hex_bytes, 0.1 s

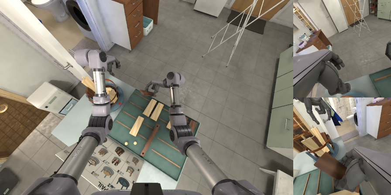R 18 696 305, -54 63 -56, -55 25 80, 44, tips 15 17 124, 23 76 125, 5 76 125, -12 43 56, -28 39 51. L -204 578 416, 11 99 -11, -36 -6 -93, 50, tips 15 -14 124, 23 -79 126, 5 -80 126, -11 -40 66, -27 -38 59. Base. Head 0 69. Camera 856, 0 93 36, 100 0 0

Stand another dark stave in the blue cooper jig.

9408A07CF84A94A8A3B3B80080D7F98008008008007F480380080080080080080091C7E977289A8209857A4800800800800800800800800800800800800800800800800800800800800
